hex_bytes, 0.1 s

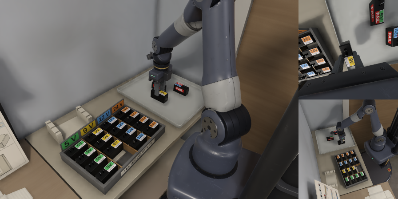R 65 589 819, 0 100 0, 62 0 79, 31. Base. Camera 705, 2 62 79, 100 -3 0

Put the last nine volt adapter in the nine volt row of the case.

7DE6EB7718027F668CCDC800800800
